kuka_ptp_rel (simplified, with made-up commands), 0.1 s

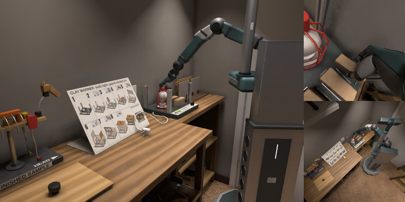R joints -63 56 84 9 -2, 340 583 78, -3 -11 -99, 42 90 -11, 18, tips 15 24 124, 15 68 125, 7 44 63. Torso joints 778. Base. Camera -1246 591 471, 96 5 -27, 6 -100 0

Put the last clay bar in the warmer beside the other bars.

PTP_REL {A1 0.25, A2 0.58, A3 -0.24, A4 -0.34, A5 -0.21}
GRIP(2.1)
